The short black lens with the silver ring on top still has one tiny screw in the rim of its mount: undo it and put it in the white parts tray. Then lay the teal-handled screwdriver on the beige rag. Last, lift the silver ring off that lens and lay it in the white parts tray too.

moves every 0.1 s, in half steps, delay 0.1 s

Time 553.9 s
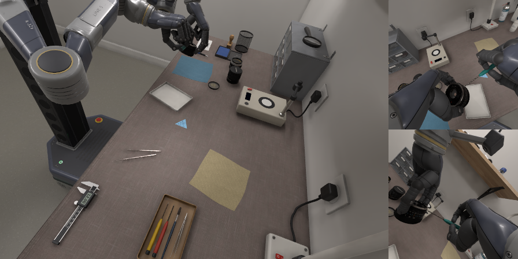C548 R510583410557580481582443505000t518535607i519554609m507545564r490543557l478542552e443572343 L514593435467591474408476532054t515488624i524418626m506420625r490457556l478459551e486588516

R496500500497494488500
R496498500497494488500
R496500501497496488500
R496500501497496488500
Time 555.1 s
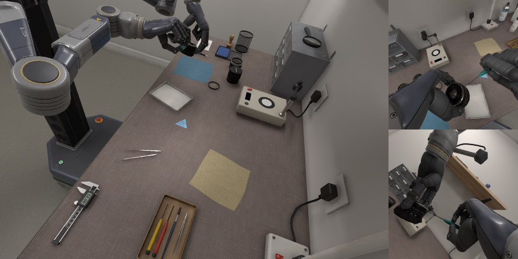C548 R510583411578560484562424517000t518535607i519554609m507545564r490543557l478542552e436576337 L514593435467591474408476532054t516488624i524418626m506420625r490457556l478459551e486588516

R496500501497496488500
R498500501497496488500
R497500499497496488500
R497498499497496488500
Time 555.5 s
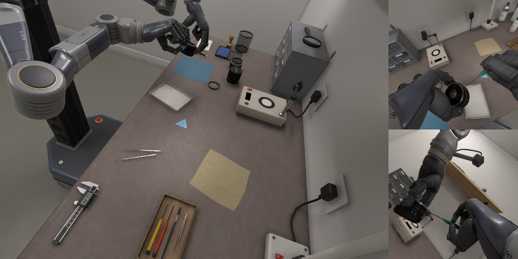C548 R510583411584553486555419521000t518535607i519554609m507545564r490543557l478542552e434578335 L514593435467591474408476532054t515488624i524418626m506420625r490457556l478459551e486588516

hold
hold
R496500501
R496500501499500498500
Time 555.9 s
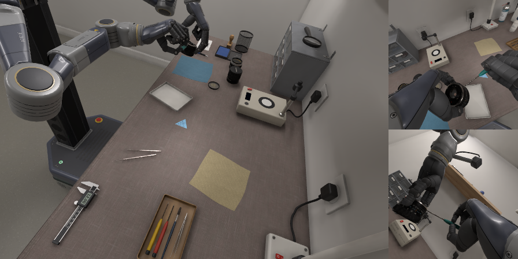C548 R510583411585550486552417522000t518535607i519554609m507545564r490543557l478542552e433578335 L514593435467591474408476532054t515488624i524418626m506420625r490457556l478459551e486588516

hold
hold
hold
R498498501500498496500
R498498501498496490500
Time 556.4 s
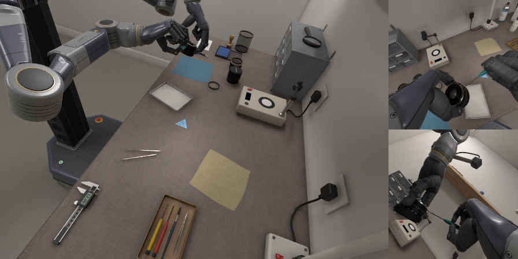C548 R510583411586549486551417522000t518535607i519554609m507545564r490543557l478542552e432579335 L514593435467591474408476532054t515488624i524418626m506420625r490457556l478459551e486588516

R497500499497496488500
R496500500497494488500
R497498499497494488500e491498493
R497500499497496488500
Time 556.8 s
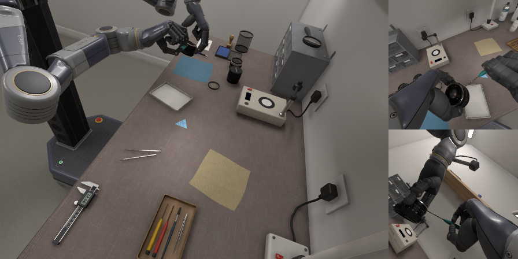C548 R510582411590541489543413526000t518535607i519554609m507545564r490543557l478542552e430579334 L514593435467591474408476532054t515488624i524418626m506420625r490457556l478459551e486588516

R496500501497496488500
R496500501497496488500
R497498499497496488500
R497498499497496488500
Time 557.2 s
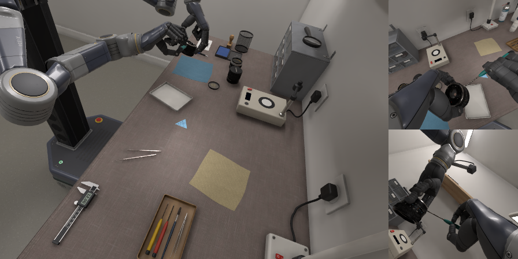C548 R510582411594533491534410529000t518535607i519554609m507545564r490543557l478542552e428580333 L514593435467591474408476532054t515488624i524418626m506420625r490457556l478459551e486588516

R498500501497496488500
R498500501497494488500
R496500500497494486500
R496500500497496486500
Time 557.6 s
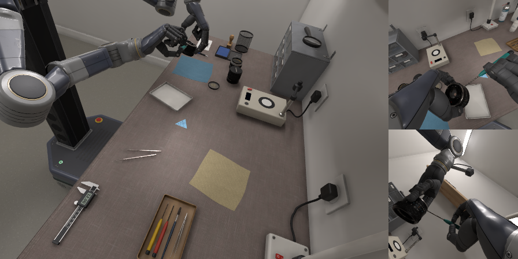C548 R510582411597524494524408532000t518535607i519554609m507545564r490543557l478542552e427581332 L514593435467591474408476532054t515488624i524418626m506420625r490457556l478459551e486588516

R497500499497496488500
R498498501497496488500
R498498501497496488500
R496500501497496488500e504494499
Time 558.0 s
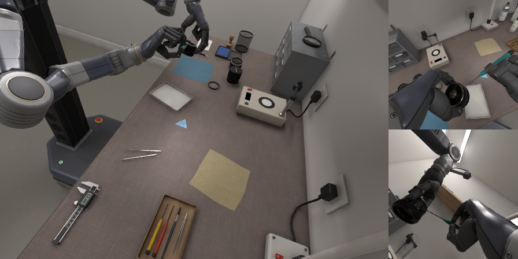C548 R510582411599514496514407534000t518535607i519554609m507545564r490543557l478542552e427581332 L514593435467591474408476532054t515488624i524418626m506420625r490457556l478459551e486588516

R497500499497496488500
R498500501497496488500
R498500501497496488500
R496500501497494488500
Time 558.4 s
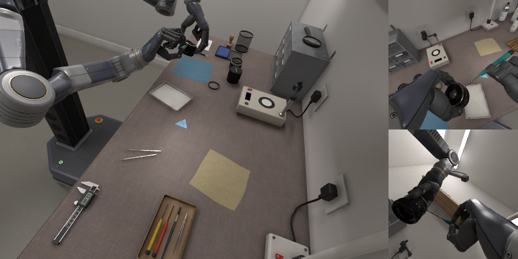C548 R510582411600505499505407536000t518535607i519554609m507545564r490543557l478542552e427581332 L514593435467591474408476532054t515488624i524418626m506420625r490457556l478459551e486588516

R497500499496496489500
R497498499496496489500
R497498499497496488500
R498500501497496488500
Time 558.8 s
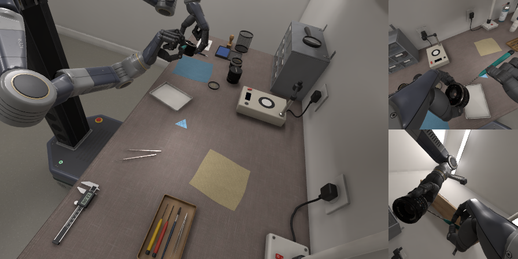C548 R510581411600496503495408539000t518535607i519554609m507545564r490543557l478542552e428580333 L514593435467591474408476532054t515488624i524418626m506420625r490457556l478459551e486588516

R498500501497496488500
R498500501497496488500
hold
R498498501499498498500
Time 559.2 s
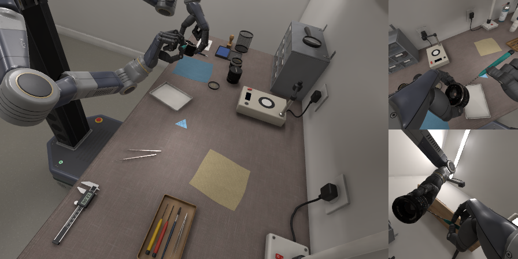C548 R510581411599488506486409540000t518535607i519554609m507545564r490543557l478542552e429580333 L514593435467591474408476532054t515488624i524418626m506420625r490457556l478459551e486588516

hold
Lt505458487
hold
hold
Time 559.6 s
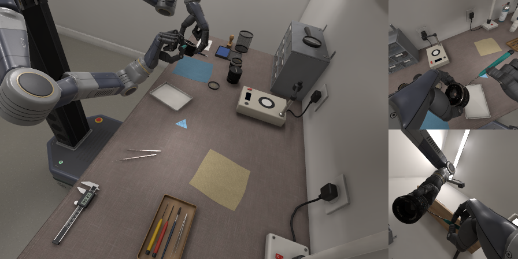C548 R510581411599488507486410540000t518535607i519554609m507545564r490543557l478542552e429580333 L514593435467591474408476532054t515488624i524418626m506420625r490457556l478459551e486588516

R497498499
hold
R497498497
R497498497
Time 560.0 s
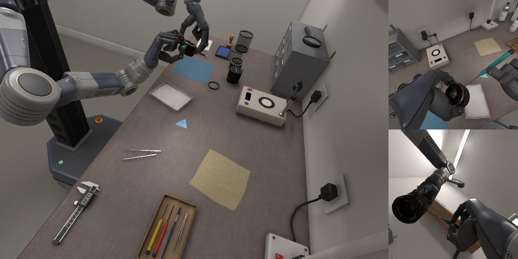C548 R510581411599488507486410540000t518535607i519554609m507545564r490543557l478542552e429580333 L514593435467591474408476532054t516488624i524418626m506420625r490457556l478459551e486588516

R497496497
R496496495
R495496493
R495496493501500502500
